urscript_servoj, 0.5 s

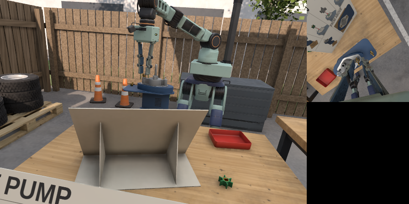R joints 44 69 72 47 -63 92 -166, 646 -248 327, 0 0 -100, -24 -97 0, 25. Torso joints 388. Base. Camera 1473 43 479, -91 -26 -33, -30 95 7
servoj([0.7746, 1.2082, 1.2589, 0.8197, -1.1006, 1.6014, -2.8992])
rq_move(209)
set_torso([0.388])
set_base([0.000, 0.000, 0.0000])

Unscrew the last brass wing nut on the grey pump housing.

servoj([0.7488, 1.1653, 1.1675, 0.7935, -1.0100, 1.5904, -1.9307])
